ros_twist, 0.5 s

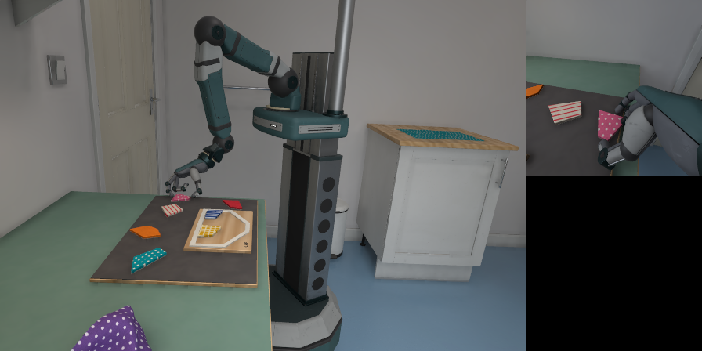R 480 100 18, 32 55 -77, 84 -54 -5, 39, tips 15 10 115, 16 84 116, 6 44 74. Base. Camera 788 1168 434, -47 -83 -29, -88 48 5

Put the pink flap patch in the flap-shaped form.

twist: {linear: {x: 0.003, y: 0.005, z: -0.010}, angular: {x: 0.04, y: -0.11, z: -0.01}}
gripper: {position: 0.028}
thumb: {thumb_x: 0.003, thumb_y: 0.015, thumb_z: -0.016}
index: {index_x: 0.002, index_y: -0.018, index_z: -0.018}
middle: {middle_x: 0.000, middle_y: 0.000, middle_z: 0.000}
cmd_vel: {linear: {x: 0.000, y: 0.000}, angular: {z: 0.000}}
